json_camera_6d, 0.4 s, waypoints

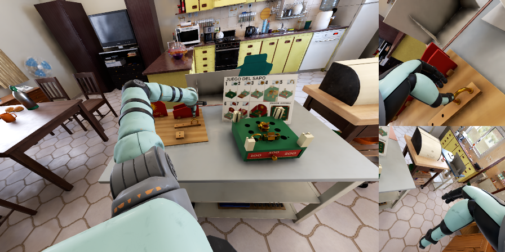R 401 14 -25, 12 77 63, 89 -36 27, 81, tips 13 -10 103, 18 89 104, 3 90 105. L 30 -80 838, 11 77 63, 4 63 -78, 22, tips 13 -22 104, 18 -57 105, 4 -56 105. Base. Head 64 36. Camera 576, -12 -77 -63
{"right": {"position": [0.401, 0.014, -0.025], "rotation": [-0.438, -0.530, 0.726, 0.891, -0.364, 0.272], "gripper": 0.081, "thumb": [0.013, -0.010, 0.103], "index": [0.018, 0.089, 0.104], "middle": [0.003, 0.090, 0.105]}, "left": {"position": [0.030, -0.080, 0.838], "rotation": [0.993, -0.107, -0.041, 0.036, 0.630, -0.776], "gripper": 0.022, "thumb": [0.013, -0.022, 0.104], "index": [0.018, -0.057, 0.105], "middle": [0.004, -0.056, 0.105]}, "base": [0.000, 0.000, 0.000], "head": [1.118, 0.632]}

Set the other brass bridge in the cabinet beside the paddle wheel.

{"right": {"position": [0.401, 0.014, -0.025], "rotation": [-0.438, -0.531, 0.726, 0.891, -0.364, 0.271], "gripper": 0.081, "thumb": [0.013, -0.010, 0.103], "index": [0.018, 0.089, 0.104], "middle": [0.003, 0.090, 0.105]}, "left": {"position": [0.036, -0.049, 0.862], "rotation": [0.992, -0.119, -0.038, 0.046, 0.630, -0.775], "gripper": 0.023, "thumb": [0.013, -0.021, 0.104], "index": [0.018, -0.057, 0.105], "middle": [0.004, -0.057, 0.105]}, "base": [0.000, 0.000, 0.000], "head": [1.115, 0.632]}
